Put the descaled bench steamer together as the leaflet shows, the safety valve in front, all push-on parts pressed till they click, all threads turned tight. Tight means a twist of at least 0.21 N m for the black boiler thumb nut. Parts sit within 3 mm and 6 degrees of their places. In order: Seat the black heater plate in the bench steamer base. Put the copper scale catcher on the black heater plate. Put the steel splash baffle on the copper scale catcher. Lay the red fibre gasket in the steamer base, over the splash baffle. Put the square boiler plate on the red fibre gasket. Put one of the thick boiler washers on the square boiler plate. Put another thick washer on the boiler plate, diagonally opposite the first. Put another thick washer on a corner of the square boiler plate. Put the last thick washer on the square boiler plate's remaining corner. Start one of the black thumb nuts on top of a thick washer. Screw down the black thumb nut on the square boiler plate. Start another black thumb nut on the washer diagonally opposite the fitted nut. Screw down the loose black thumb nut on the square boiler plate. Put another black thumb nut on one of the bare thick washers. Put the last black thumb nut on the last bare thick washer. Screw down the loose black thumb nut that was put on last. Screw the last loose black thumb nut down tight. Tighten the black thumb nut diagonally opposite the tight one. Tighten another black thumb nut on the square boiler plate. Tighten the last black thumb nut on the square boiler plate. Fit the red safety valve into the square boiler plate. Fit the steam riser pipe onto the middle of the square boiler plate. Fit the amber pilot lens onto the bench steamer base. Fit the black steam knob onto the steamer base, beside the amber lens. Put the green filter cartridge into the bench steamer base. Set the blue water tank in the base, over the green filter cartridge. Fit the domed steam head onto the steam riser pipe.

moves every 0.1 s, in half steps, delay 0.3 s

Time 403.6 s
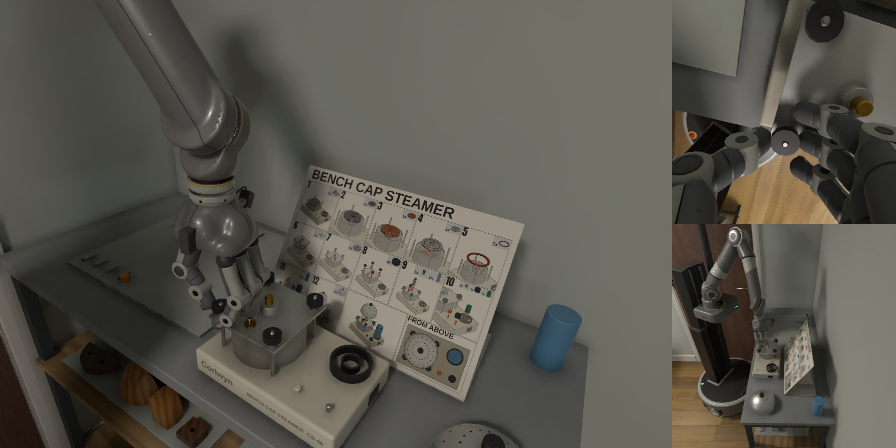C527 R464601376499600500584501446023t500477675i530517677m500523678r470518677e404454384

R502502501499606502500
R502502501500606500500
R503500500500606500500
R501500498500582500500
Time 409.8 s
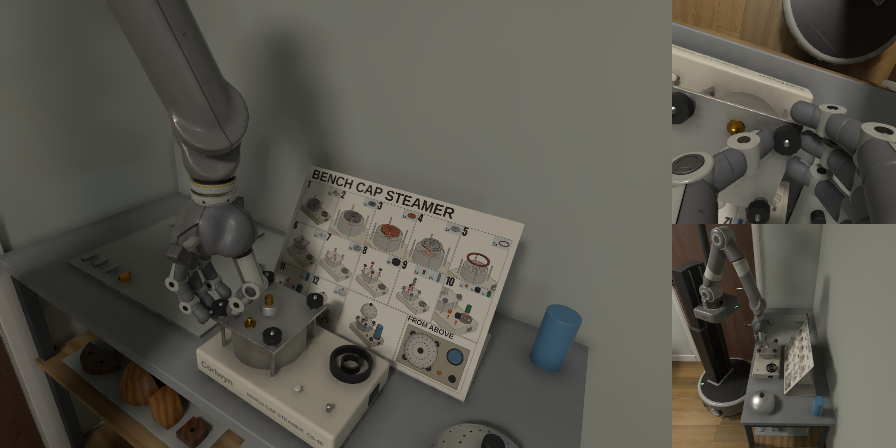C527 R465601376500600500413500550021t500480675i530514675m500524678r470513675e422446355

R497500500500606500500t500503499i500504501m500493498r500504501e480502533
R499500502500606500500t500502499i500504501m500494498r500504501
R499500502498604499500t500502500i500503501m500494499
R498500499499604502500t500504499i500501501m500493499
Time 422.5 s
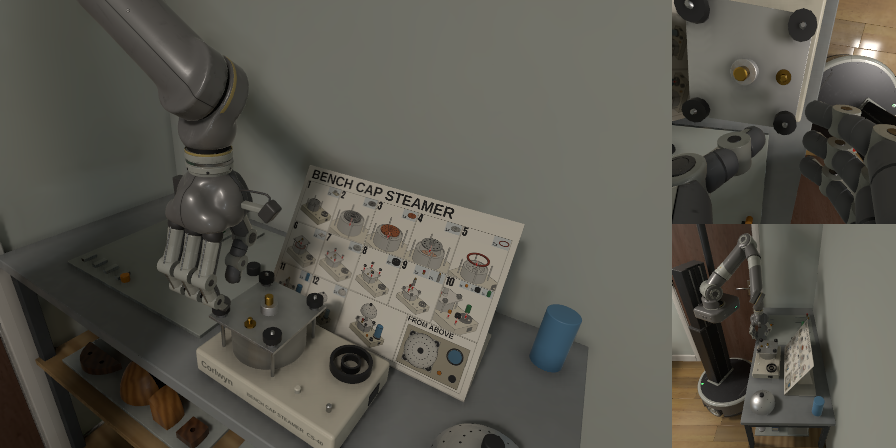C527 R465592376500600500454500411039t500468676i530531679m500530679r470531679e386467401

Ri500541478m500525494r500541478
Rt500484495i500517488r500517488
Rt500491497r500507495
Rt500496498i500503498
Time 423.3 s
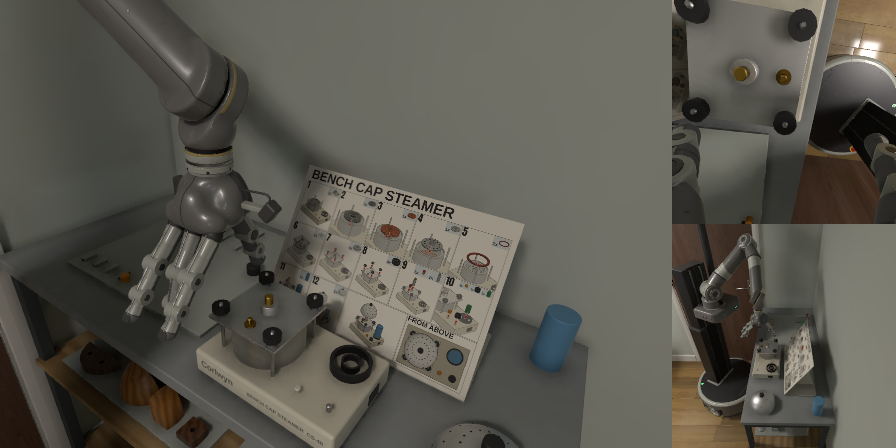C527 R465592376500600500454500411152t500408676i530625657m500590678r470625657e386467401

R500500500500494500500t500507500m500489500
R500500500500494500500t500507500m500489500
R501500498500494500500t500507500m500488500
R501500498500492500500t500507500m500488500
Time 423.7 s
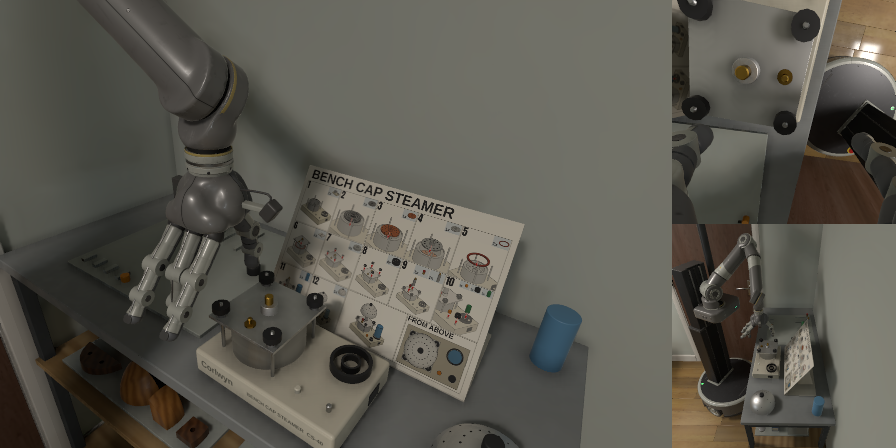C527 R465592376500600500457500410128t500422676i530625657m500573678r470624657e387467400

R500500500500492500500t500507499m500488500
R500500500500492500500t500508499m500488500
R500500500500490500500t500509500m500488500
R500502500500490500500t500509500m500488500
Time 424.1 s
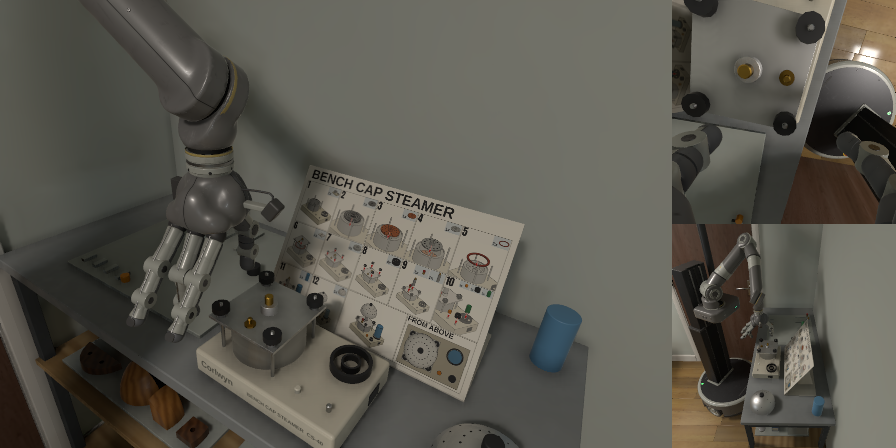C527 R465592376500600500462500407105t500430676i530625657m500558678r470624657e387466400

R500502500500490500500t500510500m500488500
R500500500500490500500t500510500m500488500
R500500500500490500500t500510500m500488500
R500502497502490501500t500510500m500490500
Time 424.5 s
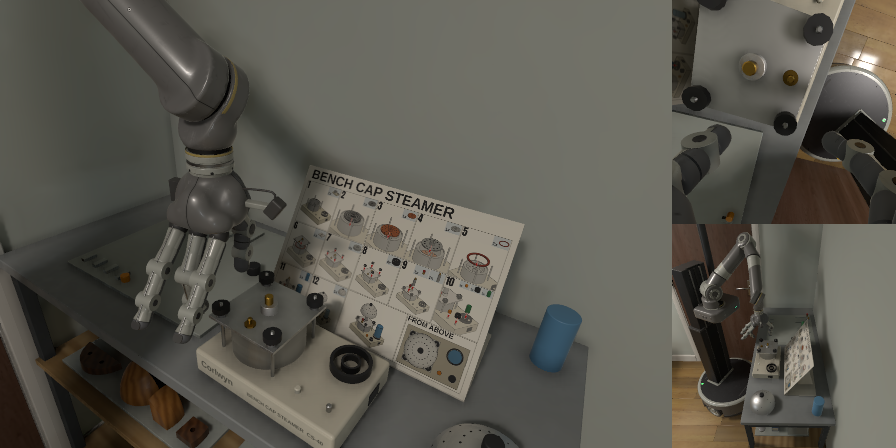C527 R465592376500600500469500405081t500440676i530625657m500544678r470624657e388465399

R501502498500488500500t500512500m500495500
R500500500500486500500t500512500m500497500
R499500502500486500500t500512500
R500502500500488500500t500512500
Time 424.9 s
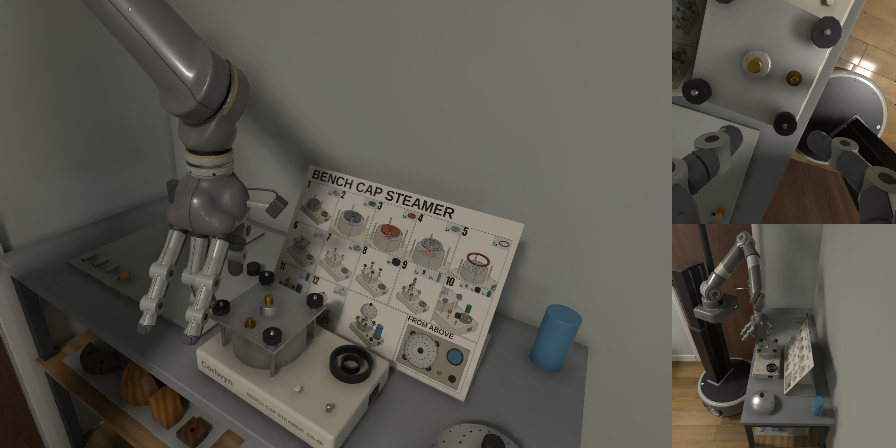C527 R465592376500600500477500403056t500451676i530625657m500530678r470624657e389463397

R501502498500486500500t500503499m500494498r500499501
R500500500500486500500t500512497i500497503m500480494r500496504
R498500499500486500500t500503500i500500499m500498500r500501500
R498502499500486500500t500511498i500498502m500491497r500497503
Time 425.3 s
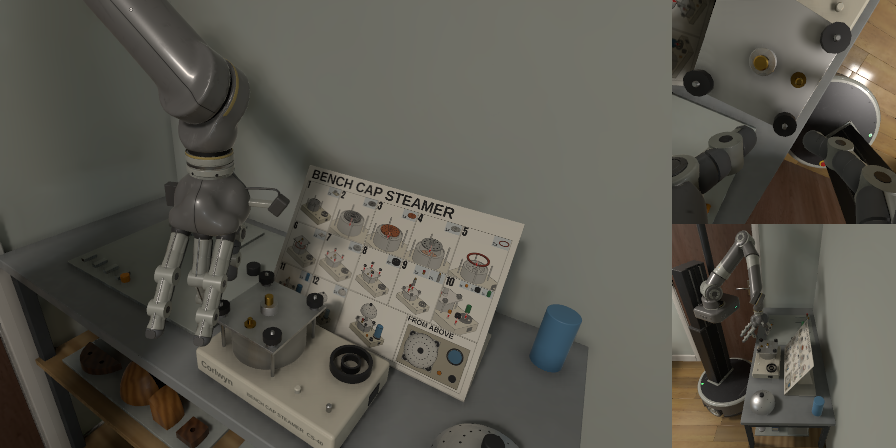C527 R465593376500600500487500401040t500465676i530625657m500528678r470624657e390462396

R501502498500486500500t500500501i500502498m500511503r500501499
R500500500500488500500
R500500500500488500500r500503497
R500502500500488500500i500503497r500504497
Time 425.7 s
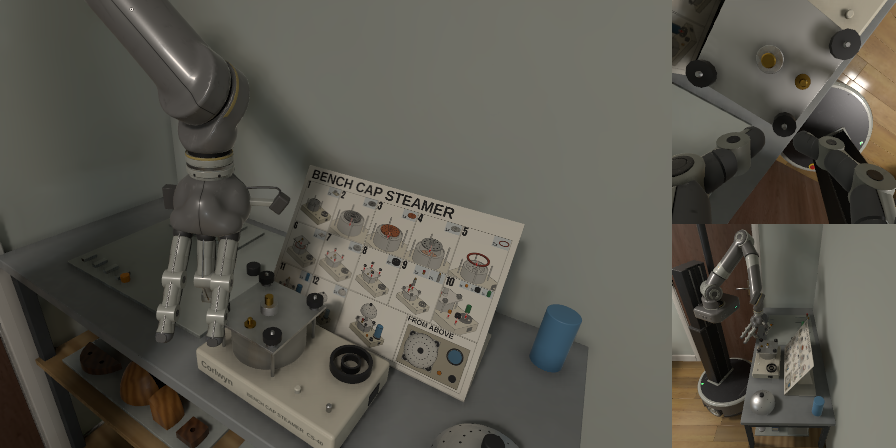C527 R465593376500600500498500400022t500472675i530624658m500517675r470622659e391460394

R500502500500488500500
R500500500500488500500r500502498
R500500500500490500500
R501500498500490500500
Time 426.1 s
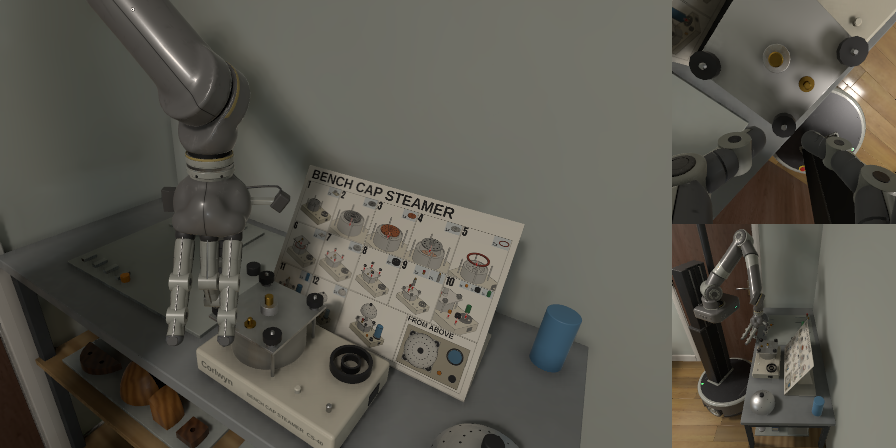C527 R465593376500600500508500400034t500470676i530621660m500527678r470623658e392459393

R501502498500490500500i500504496e501500498
R498502499500490500500
R498500499500492500500
R500500500500492500500i500503497
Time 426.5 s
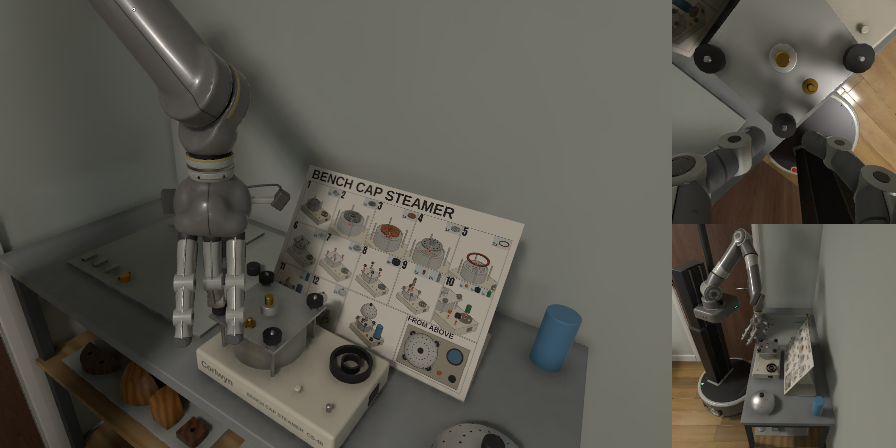C527 R465593376500600500516500401034t500470676i530622660m500528678r470625657e393458392

R500500500500494500500
R500500500500494500500
R500500500500494500500
R500500500500494500500i500503497
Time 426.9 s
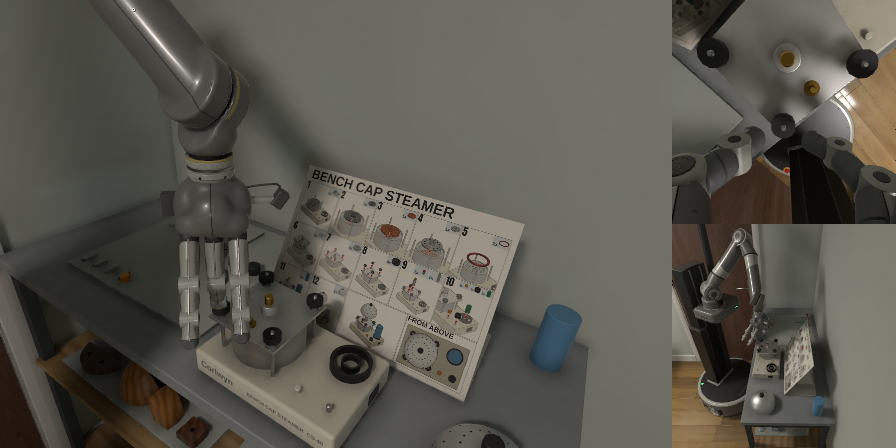C527 R465593376500600500523500403034t500470676i530621660m500528678r470625657e393458391

R500500500500494500500
R500502500500494500500
Ri500503497
hold
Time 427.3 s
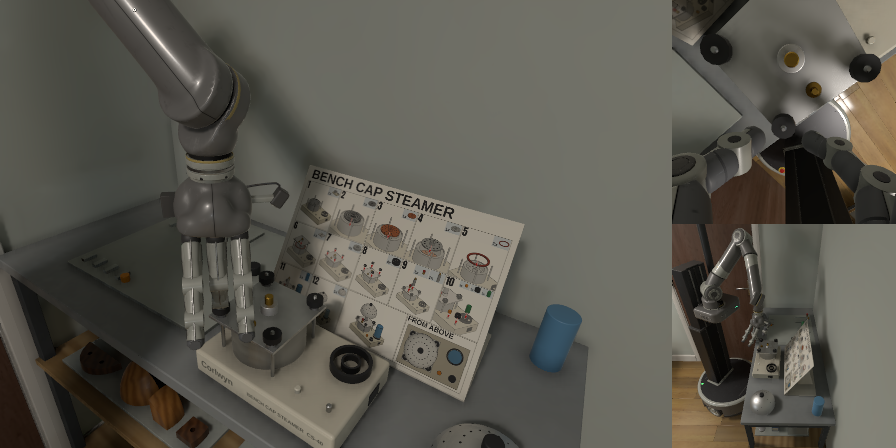C527 R465593376500600500526500404034t500470676i530621661m500528678r470625657e393457390

Ri500503497
Ri500503497
Ri500503497
R500506500500498500500i500507494
R498516499
R500526497500498500500i500508493
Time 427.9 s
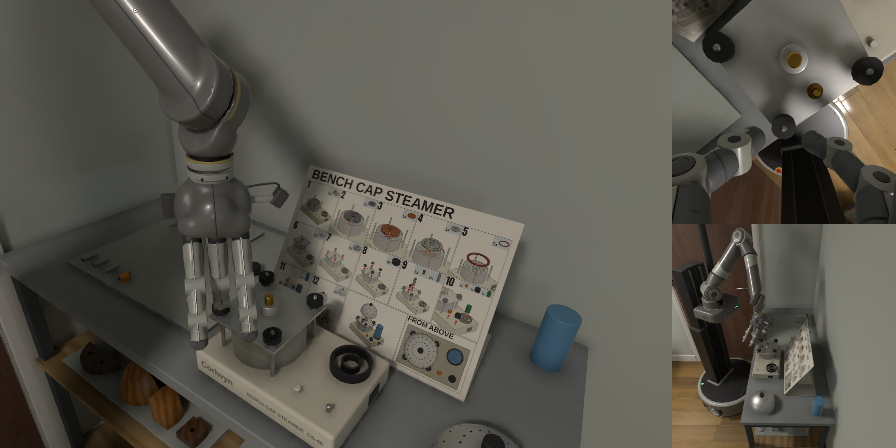C527 R465594376500600500529500404034t500470676i530618663m500528678r470625657e394457390

R501530498i500503497
R501526498
R499516502
R499506502
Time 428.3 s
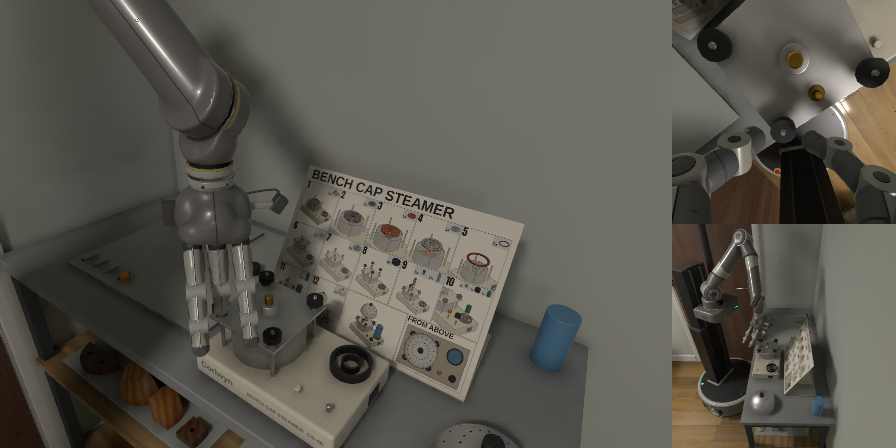C527 R465598376500600500530500405034t500470676i530625657m500528678r470625657e397459392

R498502499
hold
hold
hold
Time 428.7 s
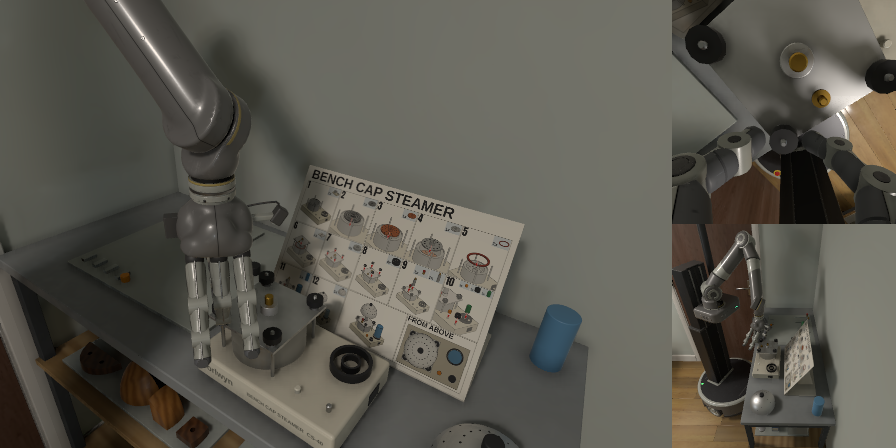C527 R465601376500600500530500405034t500470676i530625657m500528678r470625657e399460393

Rt500508500m500495500
Rt500510500
Rt500505500m500495500
Rt500499500m500495500
R501500498m500495500
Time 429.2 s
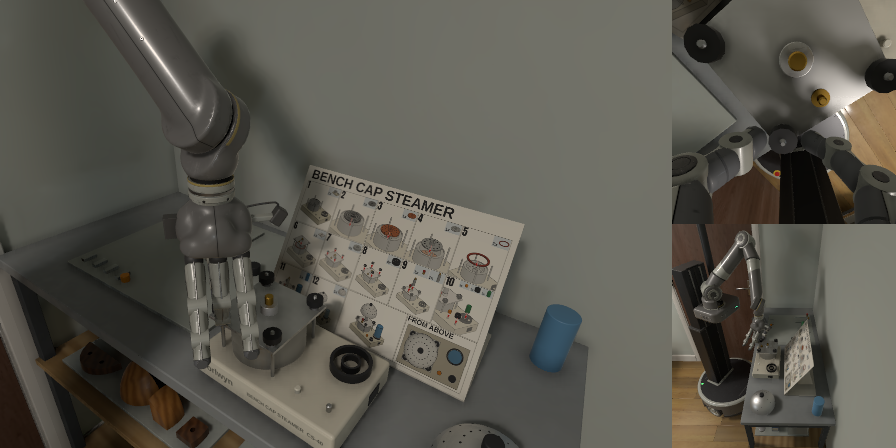C527 R464601376500600500530500405026t500475676i530625657m500524678r470625657e399460393

Rt500507498i500499501m500492497r500499501
Rt500520493i500493506m500477490r500494505
Rt500530487m500463480r500493506
Rt500529487i500492506m500462479r500492506
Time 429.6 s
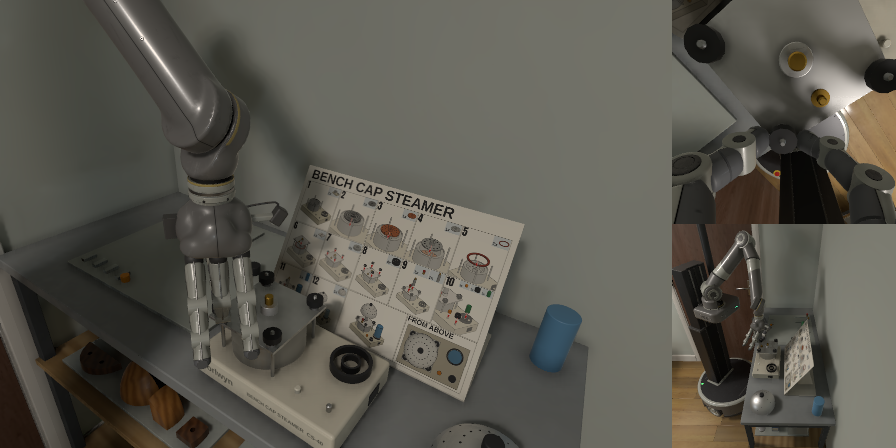C527 R465601376500600500530500405023t500474676i530625657m500520678r470624657e399460393

R501500498i500492506m500462480r500492506
R501500498500520500500t500526489i500492506m500464482r500492506
R501500498500556500500t500525489i500492505m500465482r500492505
R500500500500580500500i500492505m500466483r500492505
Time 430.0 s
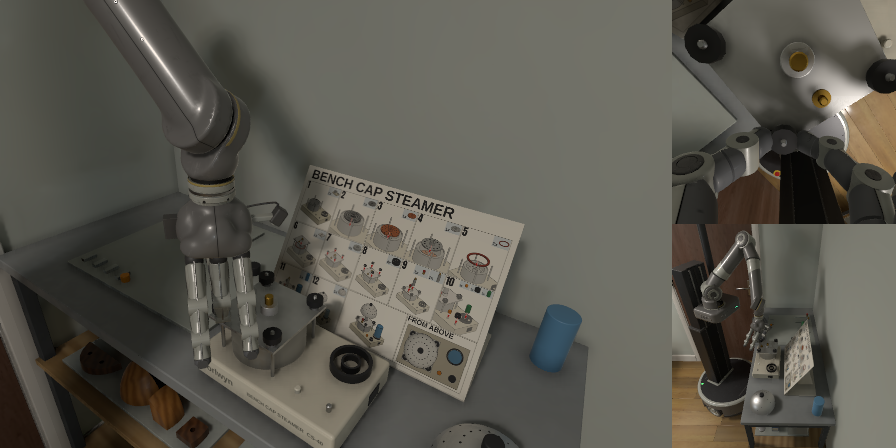C527 R465601376500600500530500405019t500478675i530615664m500520677r470615664e399461393

R500500500500588500500t500524490i500492505m500467484r500492505
R501500498500570500500i500492505r500492505e480536535
R501500498500532500500i500492504r500492504
Rt500523490i500494503
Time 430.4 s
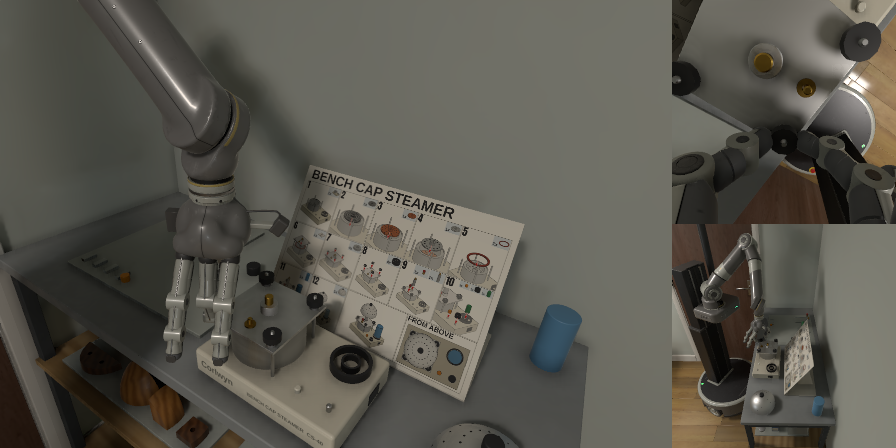C527 R464601376500600500479500402019t500478675i530606671m500520677r470606671e394467400

Ri500495502m500467484r500496502
R500500500500500500500i500496502r500496501
hold
hold
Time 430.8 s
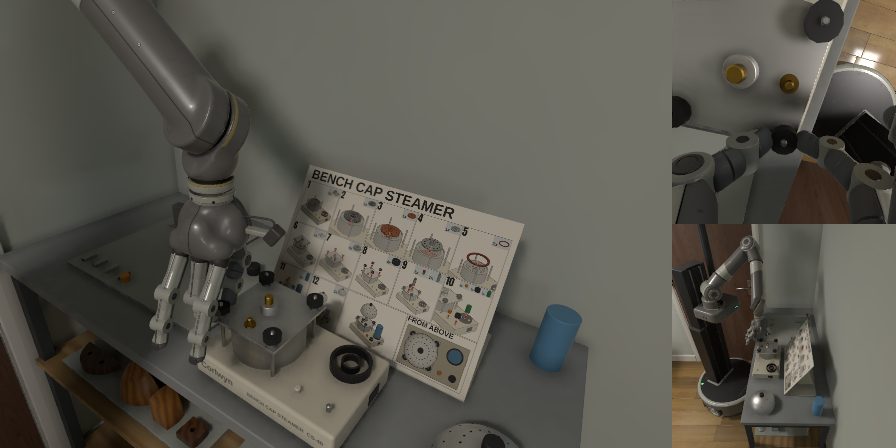C527 R464601376500600500465500406019t500478675i530597675m500520677r470598675e393469402

R500500497500548500500
R498500499500586500500
R500500500500562500500
R501500498500524500500
hold
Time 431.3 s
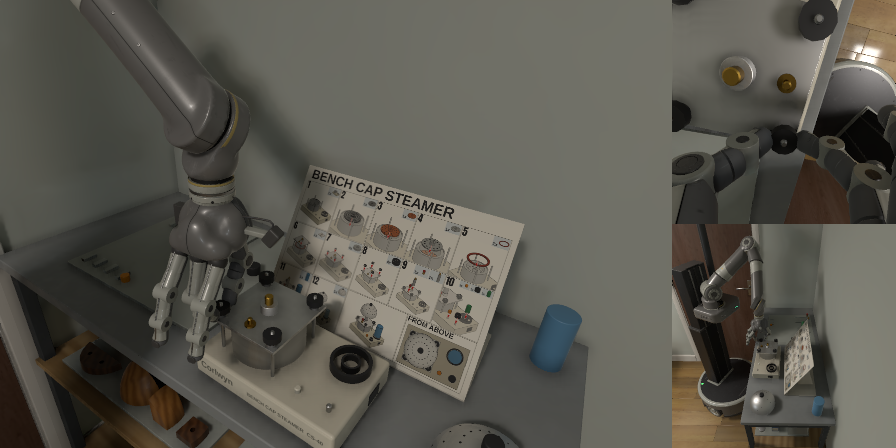C527 R464601376500600500444500417019t500477675i530595677m500520677r470594676e391474406

R498500499
R498500499500506500500
R498500499500532500500
R500500500500556500500
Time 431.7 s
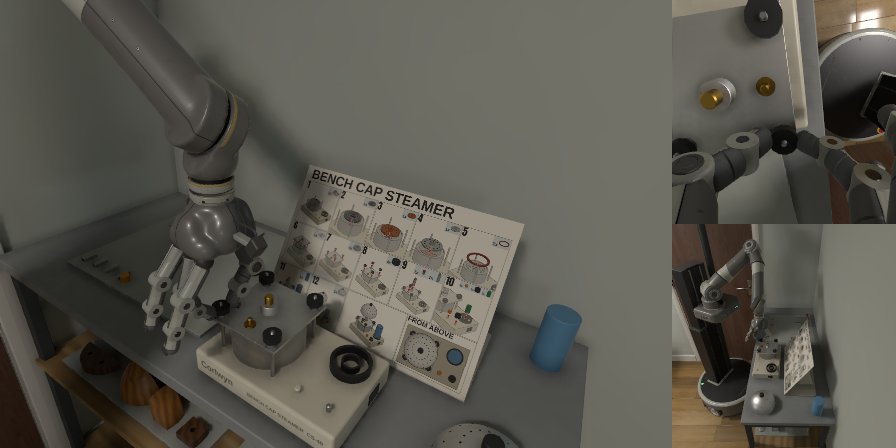C527 R464601376500600500430500429019t500478675i530595677m500520677r470594676e390475407

R500500500500542500500
R498500499500516500500
hold
hold
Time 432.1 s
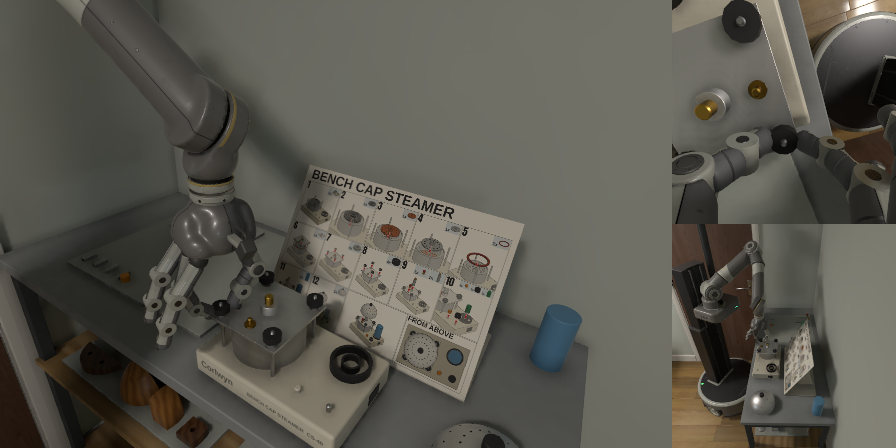C527 R464601376500600500414500449019t500478675i530595677m500520677r470594676e388480410

Rt500512496m500483494
Rt500499500m500499500
Rt500499500m500501500
Rt500498500m500502500
Rt500497500m500503500
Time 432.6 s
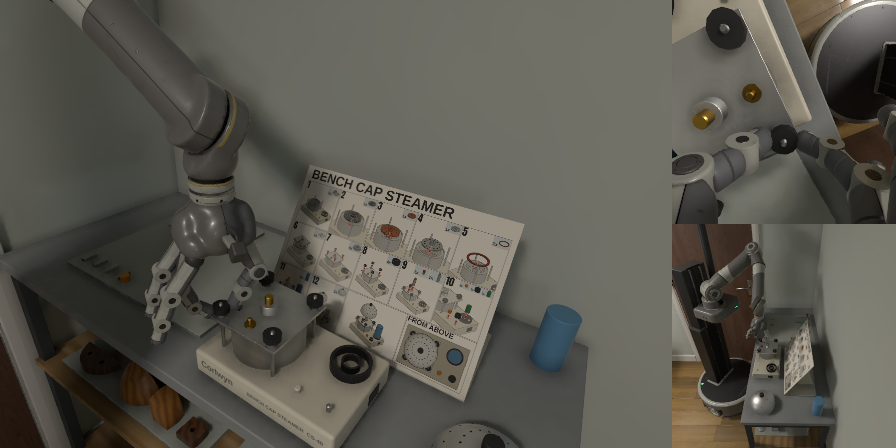C527 R464601376500600500413500451021t500476676i530595677m500521678r470594676e388480410

Rt500495500i500509496m500505500r500509496
Rt500495500i500517491m500505500r500519490
Rt500497500i500521487r500517490
Ri500518487r500518488
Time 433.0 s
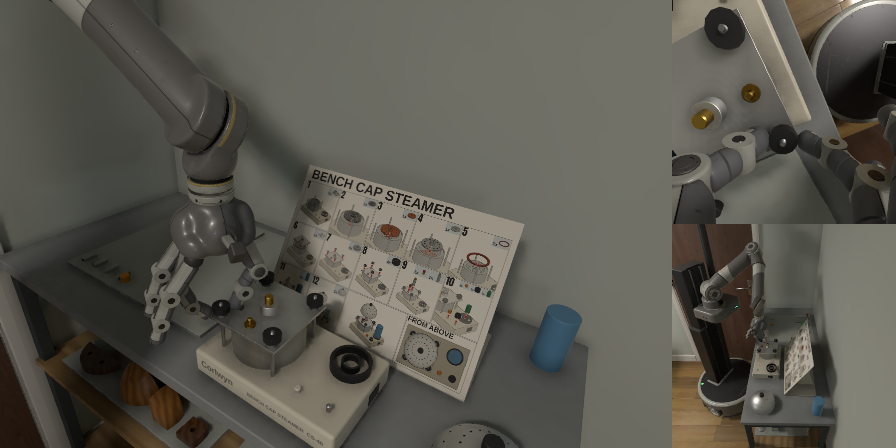C527 R464601376500600500412500452029t500472676i530597676m500524678r470596675e388480410

Ri500512491r500514490
R502500501500478500500i500508493
R503498500500440500500r500505496
R501498498500412500500i500502498
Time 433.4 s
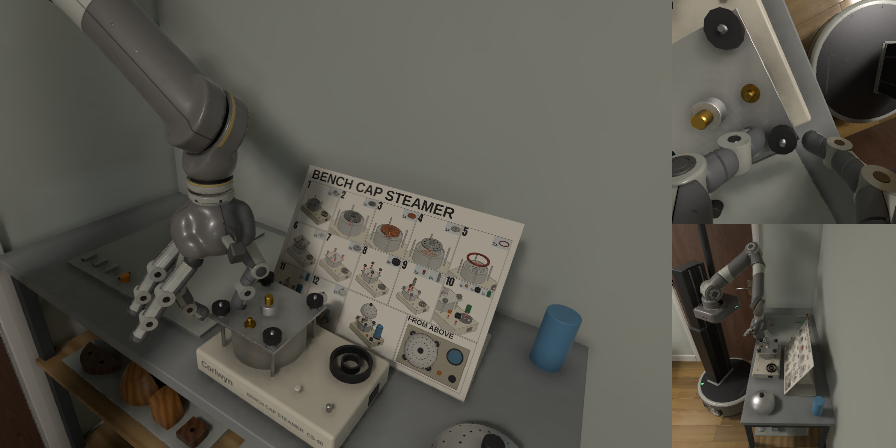C527 R464601376500600500412500452035t500470676i530620661m500528678r470620661e388480410

R500498497502404501500i500505496
R500500500502402501500i500505496
R503502500500402500500e526458461
R500500500501426498500
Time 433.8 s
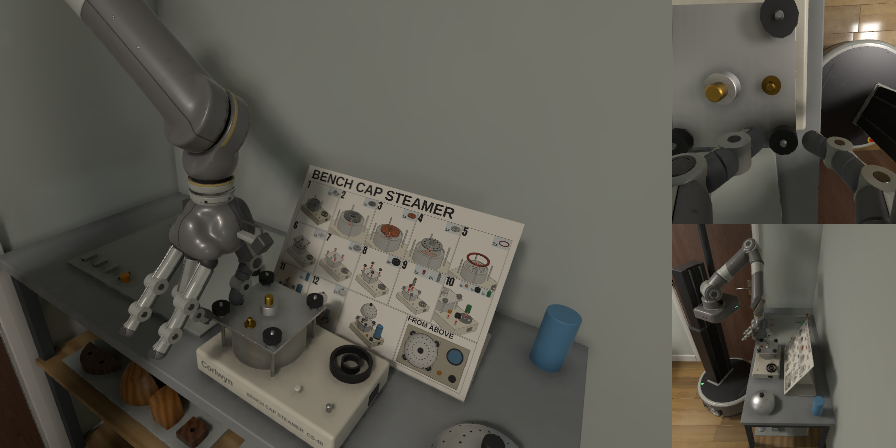C527 R464601376500600500446500416035t500470676i530620661m500528678r470625657e391474406

R500500500500466500500i500501499
hold
hold
Ri500502498
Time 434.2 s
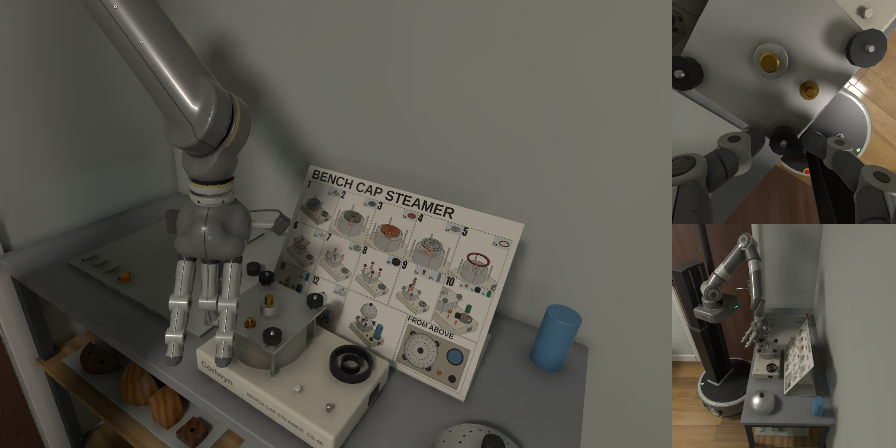C527 R465601376500600500505500400035t500470676i530623658m500528678r470625657e397464397

Rt500506500m500495500
hold
Ri500502498m500495500
Rt500506500m500495500
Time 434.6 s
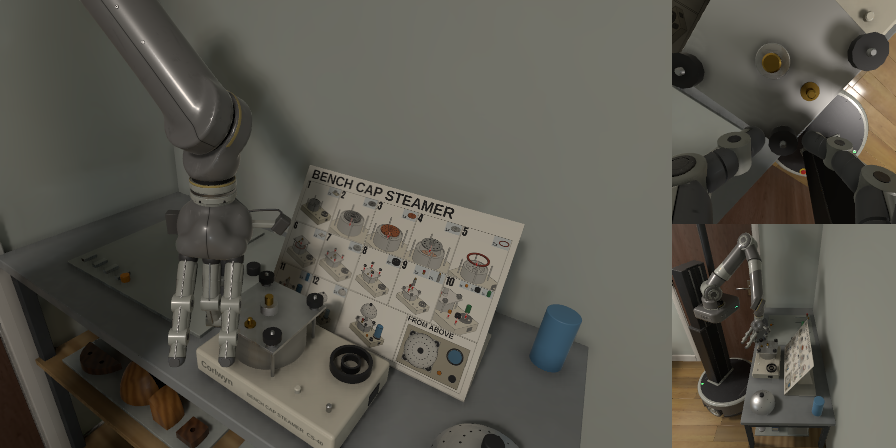C527 R465601376499600500505500400033t500471676i530623659m500527678r470625657e397464397

Rt500501500m500495500
Rt500506498i500502498m500491497r500499501
Rt500518493i500499501m500475489r500496503
Rt500527487i500495504m500462479r500492506
Rt500526488i500492506m500463481r500493506
R498498499t500526488i500491507r500492506
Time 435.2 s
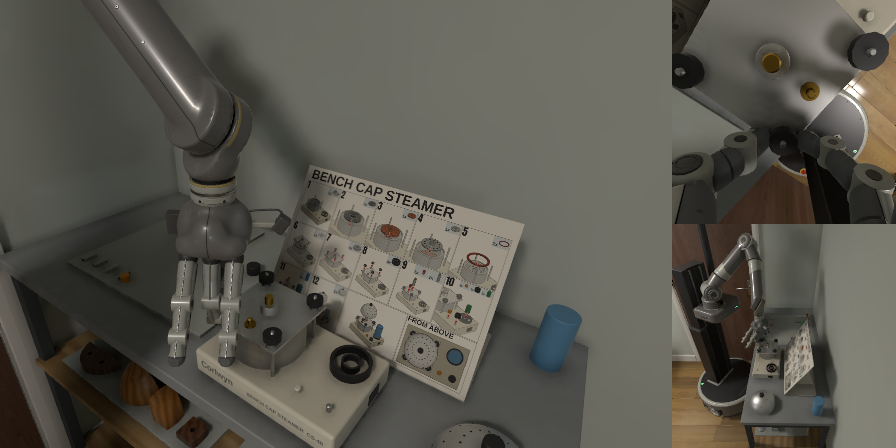C527 R465601376499600500505500400023t500475676i530622659m500522678r470625657e397464397

R498498499501524498500t500526488i500492506m500462480r500492506
R498498499501568498500t500527488i500492505m500461480r500492506
R498496499500574500500i500495503r500492505
R500498500500540500500i500496503m500463480r500492505
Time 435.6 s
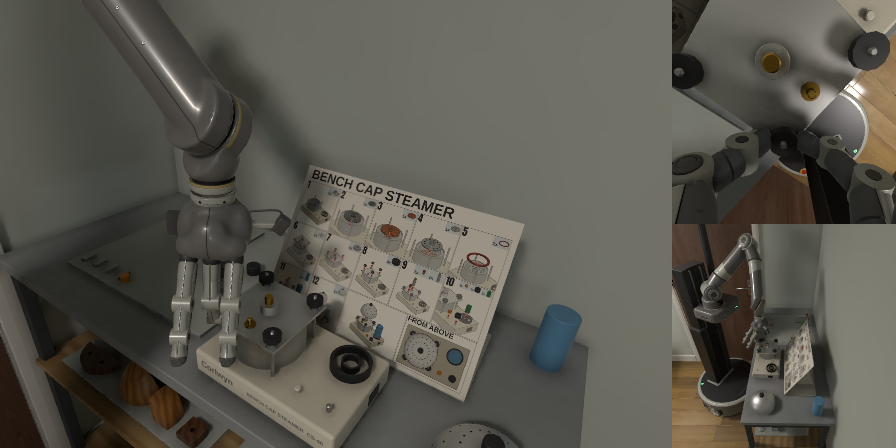C527 R465602376500600500502500400020t500477675i530613666m500520677r470614665e396465398

Rt500526489i500494503m500463481r500495503
Rt500525489i500496502r500495503
hold
Rt500513495i500502499m500480492r500499500
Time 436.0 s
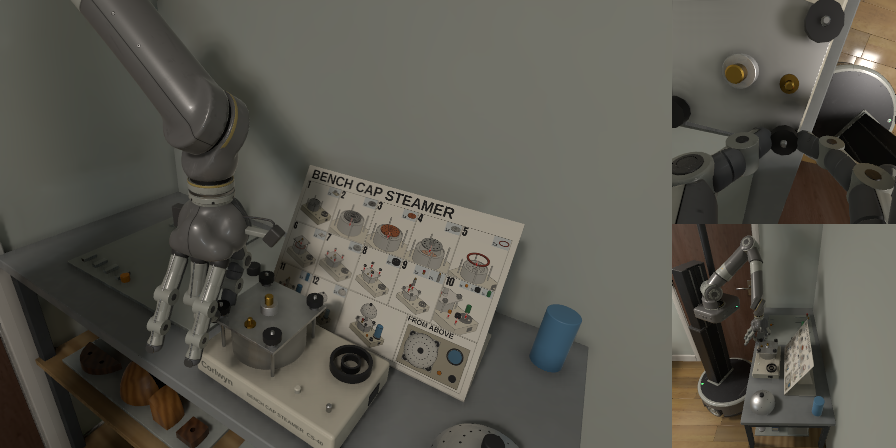C527 R464602376500600500464500407019t500478675i530607671m500520677r470605672e393469402

Rt500500501m500499500r500502499
Rt500499500m500501500r500503498
Rt500498500m500502500
Rt500497499m500503499
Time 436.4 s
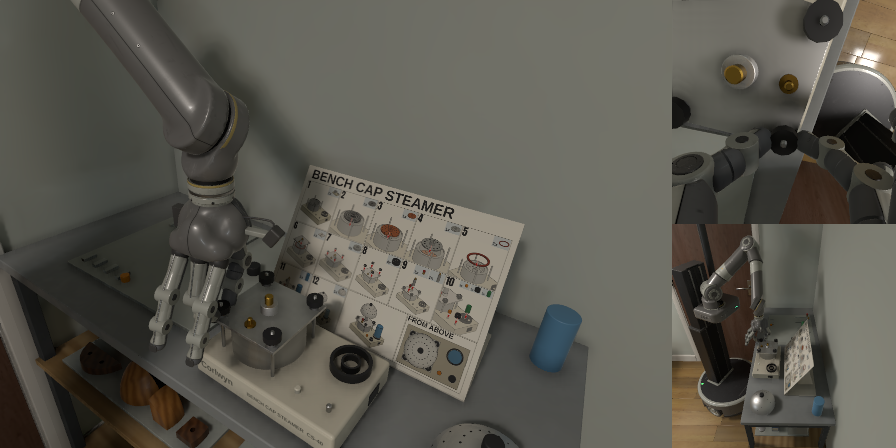C527 R464602376500600500464500407021t500476676i530604672m500521678r470602673e393469402

Rt500495500i500506496m500505500r500506496
Rt500495500i500513491m500505500r500513491
Rt500497500i500514490r500515489
Ri500513490r500513491
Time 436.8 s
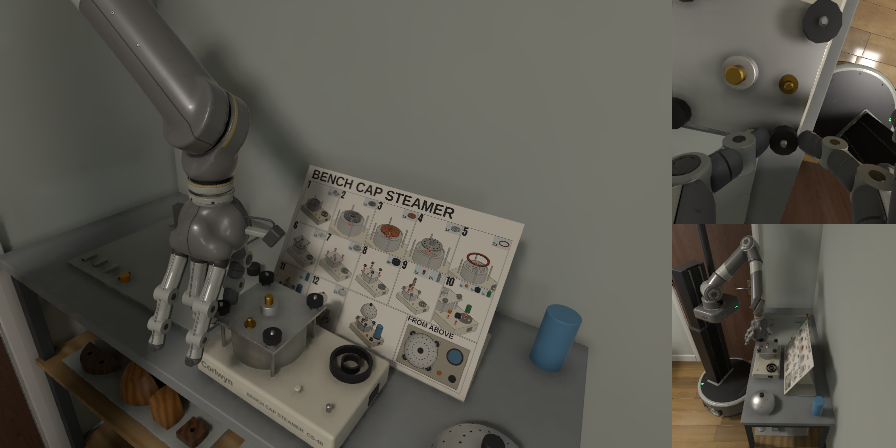C527 R465601376500600500464500407028t500473676i530605671m500524677r470605671e393469402

Ri500508493r500509493
R500492500i500505495r500505496
R500476500i500503497
R500468500500494500500
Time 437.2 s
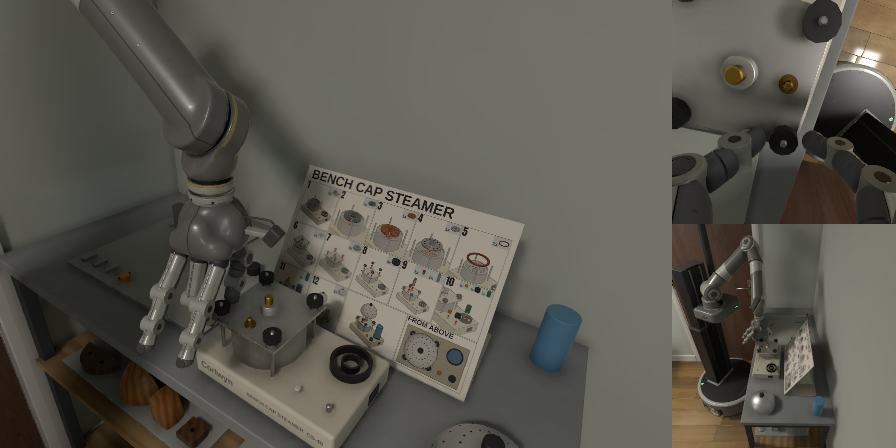C527 R465601376500600500464500407034t500470676i530621660m500528678r470622659e393469402

R504472501500484500500r500501499
R511480502500472500500
R517486504500458500500i500501500
R523488504500446500500
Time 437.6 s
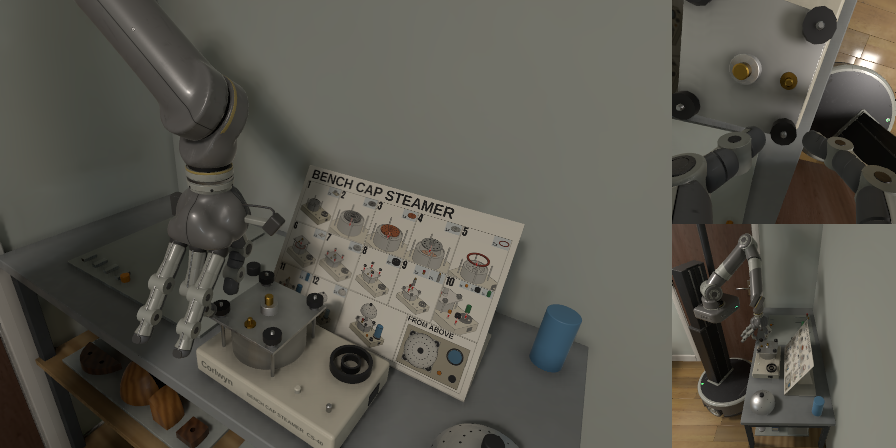C527 R465596376500600500469500405035t500470676i530624657m500528678r470624657e391465399

R527488505500434500500
R527488505500426500500e532476469
R529488506500422500500
R532490506500420500500
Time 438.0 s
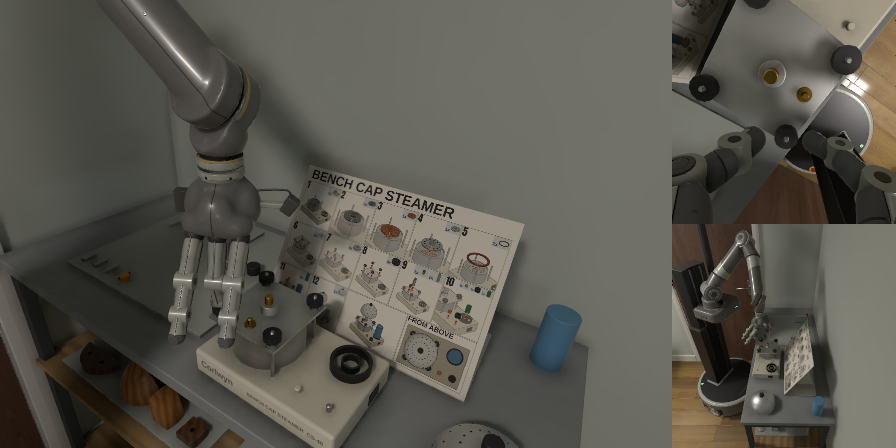C527 R470593377500600500509500400035t500470676i530625657m500528678r470625657e396460393

R532490506500418500500
R532492506500418500500
R532492506500418500500
R530492508500420500500
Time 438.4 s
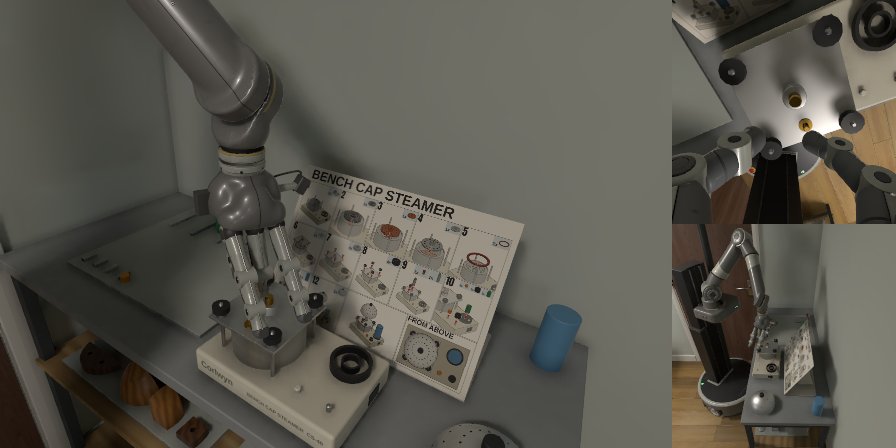C527 R475591378500600500559500419035t500470676i530625657m500528678r470625657e402456387

R532494506501420498500
R532496506501418498500e531496477
R532496506500418500500
R530496508500420500500
